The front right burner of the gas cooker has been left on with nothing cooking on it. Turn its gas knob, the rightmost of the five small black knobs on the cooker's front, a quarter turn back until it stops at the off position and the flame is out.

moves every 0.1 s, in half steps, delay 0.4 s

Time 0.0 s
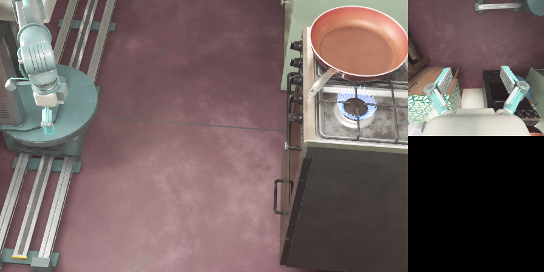C553 R404839519500600500509500600096e397789542

hold
R511504504503502497500
R527508507506506493500
R550518515510512489500
R573526522514516483500
R594532528518520477500
R609538532523524472500
R614540534524526471500
R617542535524528471500
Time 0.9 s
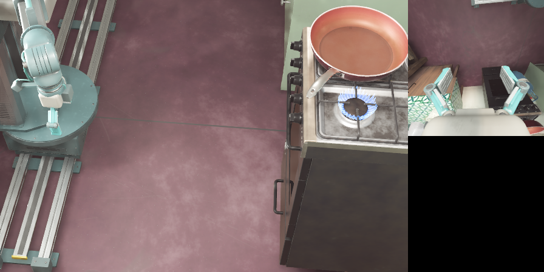C553 R410841521505600504514495599096e399790542

R618542537524528470500
R618542537524528470492
R618542537525526469500
R618542537525526469483
R619542536524528470500
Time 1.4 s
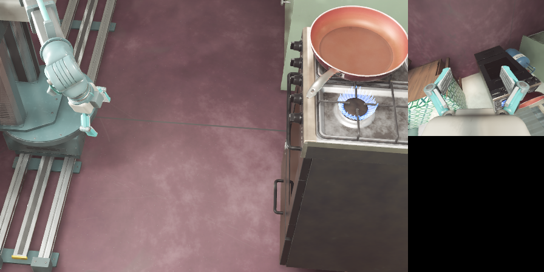C553 R435850529527595518530474592096e409800541

R619542536524528470479
R617542535524528470500
R617542535523528468491
R617540535523528468500
R617540535524528470487
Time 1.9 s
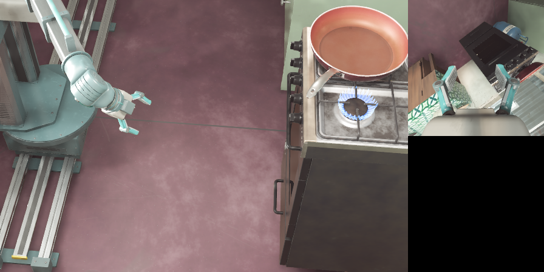C553 R461860537552581526539450577075e420814544

R616540533524528470500
R618540533524528470487
R618540533524528470500
R617540531524528470488
R619538530524528470500
